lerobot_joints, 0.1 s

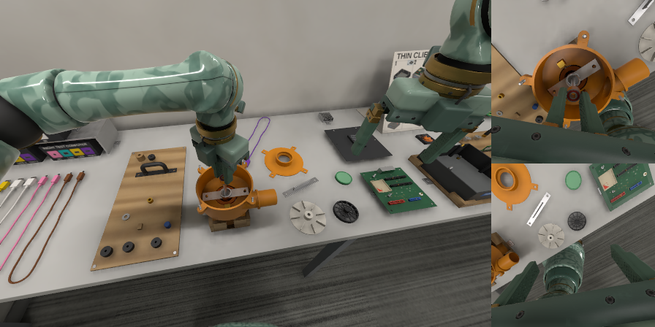R joints 133 60 -103 119 151 -118 109, 419 -267 1057, 0 0 -100, -17 -98 0, 110. L joints 104 22 -87 107 132 -114 84, 442 51 959, -1 1 -100, -62 -78 0, 21. Torso joints 257. Base. Head 0 48. Camera 180 0 1290, 67 0 -74, 0 -100 0
{"right_j1.pos": 133.3, "right_j2.pos": 59.6, "right_j3.pos": -102.6, "right_j4.pos": 119.0, "right_j5.pos": 151.3, "right_j6.pos": -118.2, "right_j7.pos": 108.6, "right_grip.pos": 100, "left_j1.pos": 103.9, "left_j2.pos": 22.3, "left_j3.pos": -87.3, "left_j4.pos": 107.2, "left_j5.pos": 131.5, "left_j6.pos": -114.3, "left_j7.pos": 84.4, "left_grip.pos": 19, "t1.pos": 256.9, "forward.pos": 0.0, "left.pos": 0.0, "turn_left.pos": 0.0, "pan.pos": 0.0, "tilt.pos": 47.9}

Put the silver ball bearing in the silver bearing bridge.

{"right_j1.pos": 133.3, "right_j2.pos": 59.6, "right_j3.pos": -102.6, "right_j4.pos": 119.1, "right_j5.pos": 151.3, "right_j6.pos": -118.2, "right_j7.pos": 108.6, "right_grip.pos": 100, "left_j1.pos": 102.6, "left_j2.pos": 22.4, "left_j3.pos": -87.6, "left_j4.pos": 107.6, "left_j5.pos": 129.6, "left_j6.pos": -113.6, "left_j7.pos": 84.2, "left_grip.pos": 0, "t1.pos": 256.9, "forward.pos": 0.1, "left.pos": 0.0, "turn_left.pos": 0.0, "pan.pos": -0.1, "tilt.pos": 47.9}
